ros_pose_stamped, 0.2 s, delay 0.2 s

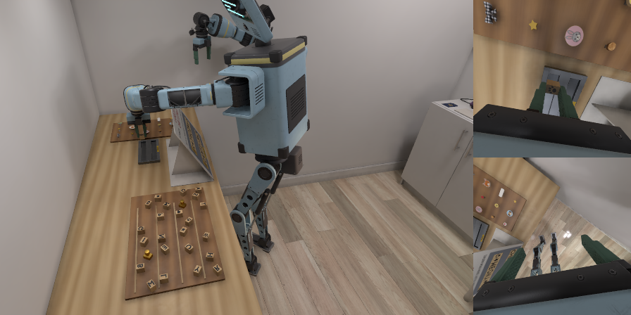R 480 -184 357, 0 0 -100, 0 -100 0, 110. L 562 275 65, 0 0 -100, -72 -69 0, 24. Base. Camera -521 1237 849, 39 -73 -56, -87 -49 2
right_pose: {position: {x: 0.4803, y: -0.1845, z: 0.3567}, orientation: {x: -1.000, y: 0.000, z: 0.000, w: 0.001}}
right_gripper: {position: 0.1100}
left_pose: {position: {x: 0.5625, y: 0.2755, z: 0.0650}, orientation: {x: -0.920, y: 0.393, z: 0.002, w: 0.000}}
left_gripper: {position: 0.0241}
base: {forward: 0.0000, left: 0.0000, turn_left: 0.000}

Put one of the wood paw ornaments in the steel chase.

right_pose: {position: {x: 0.4804, y: -0.1846, z: 0.3567}, orientation: {x: -1.000, y: 0.000, z: 0.000, w: 0.001}}
left_pose: {position: {x: 0.5636, y: 0.2739, z: 0.0340}, orientation: {x: -0.919, y: 0.395, z: 0.002, w: 0.001}}
left_gripper: {position: 0.0184}
